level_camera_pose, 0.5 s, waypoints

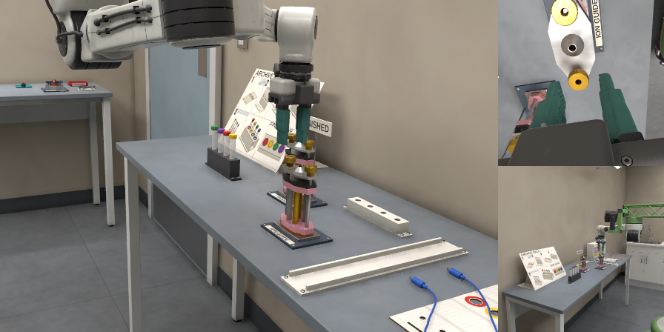R 97 241 1070, 0 100 0, -88 0 -48, 36. Base. Camera 1277, 1 27 96, 100 -3 0
R524560517500600500412500452036 B500500500

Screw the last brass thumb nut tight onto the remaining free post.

R525551492500600500413500452070
